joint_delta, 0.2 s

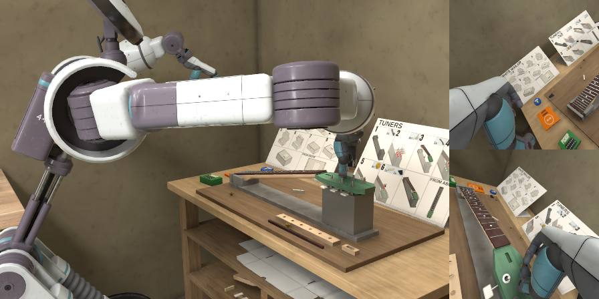R joints 128 52 -107 103 91 -43 4, 760 -160 168, -1 -1 -100, 68 73 -1, 0, tips 24 44 133, 27 72 136, 9 54 88. L joints 115 97 -67 121 85 -73 26, 561 517 351, 1 0 -100, -100 0 -1, 42, tips 22 -16 147, 21 -101 148, 9 -55 93. Torso joints 425. Base. Camera -19 -1274 566, 33 92 -23, 94 -35 -4

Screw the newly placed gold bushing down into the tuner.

R518501479546337478770500t501508497i501493497m500500496 L500500500500500499500500t499499500i500500500m500500499 B500500500
